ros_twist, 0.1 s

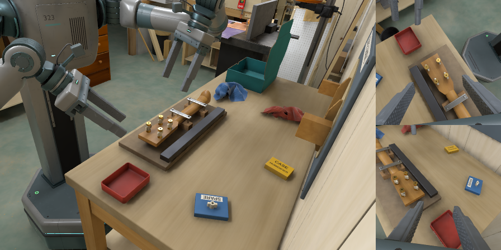R 603 -132 178, 43 58 -70, 80 -60 0, 62. L 589 92 237, -10 -36 -93, -96 27 0, 100. Base. Camera 1084 -479 581, -50 67 -56, 76 65 10

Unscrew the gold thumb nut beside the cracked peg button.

right_twist: {linear: {x: 0.000, y: 0.003, z: 0.001}, angular: {x: 0.00, y: 0.00, z: 0.00}}
right_gripper: {position: 0.062}
left_twist: {linear: {x: -0.031, y: -0.094, z: -0.102}, angular: {x: 0.35, y: -0.32, z: -0.66}}
left_gripper: {position: 0.068}
cmd_vel: {linear: {x: 0.000, y: 0.000}, angular: {z: 0.00}}
